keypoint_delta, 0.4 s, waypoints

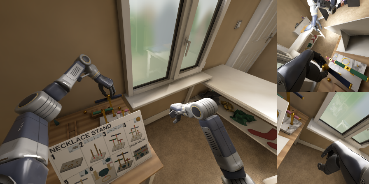R 200 505 370, 0 100 0, -23 0 97, 11, tips 15 29 124, 15 65 125, 6 43 74, -10 40 66, -22 39 60. L -193 448 510, 0 100 0, -99 1 17, 18, tips 15 -30 124, 24 -65 126, 6 -60 124, -10 -43 56, -22 -42 51. Base. Head 4 39. Camera 1434, 0 64 77, 100 0 0

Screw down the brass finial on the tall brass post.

R500500500501500499500500499t500500500i500499500m500500500l501500499 L501500500487499495504500503t500504500i500495500m500496500r500500500l500500500 B500500500
